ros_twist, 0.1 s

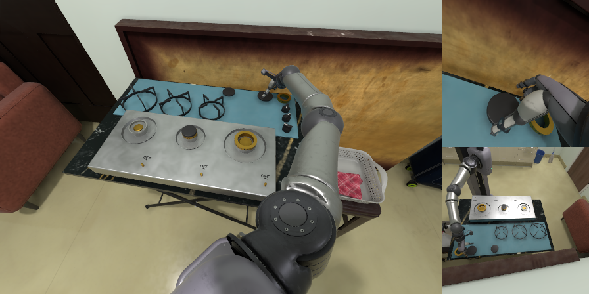R 500 -670 768, 38 15 -91, 38 -92 0, 61, tips 13 -11 103, 13 89 104, 5 36 62, -8 34 55. Base. Head -40 55. Camera 106 -49 1295, 44 -37 -82, -64 -77 0

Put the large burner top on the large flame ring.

twist: {linear: {x: -0.004, y: 0.004, z: -0.066}, angular: {x: 0.00, y: 0.00, z: 0.00}}
gripper: {position: 0.061}
thumb: {thumb_x: 0.000, thumb_y: 0.000, thumb_z: 0.000}
index: {index_x: 0.000, index_y: 0.000, index_z: 0.000}
middle: {middle_x: 0.000, middle_y: 0.000, middle_z: 0.000}
ring: {ring_x: 0.000, ring_y: 0.000, ring_z: 0.000}
cmd_vel: {linear: {x: 0.000, y: 0.000}, angular: {z: 0.00}}
head: {pan: 0.00, tilt: 0.00}
